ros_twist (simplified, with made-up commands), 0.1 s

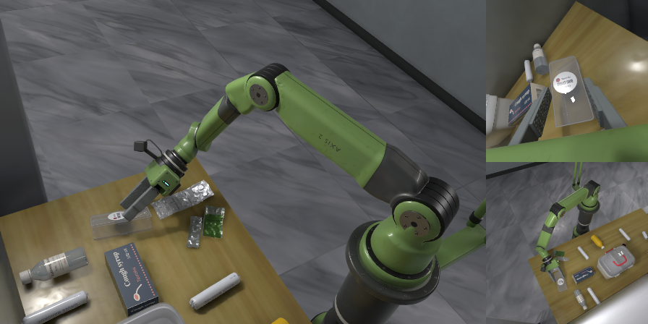R 423 350 776, -12 82 -56, 85 -21 -49, 58. Camera -214 552 1616, 56 -44 -70, -51 -85 13

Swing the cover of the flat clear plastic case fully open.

twist: {linear: {x: 0.005, y: -0.003, z: 0.008}, angular: {x: 0.17, y: 0.37, z: -0.09}}
gripper: {position: 0.049}
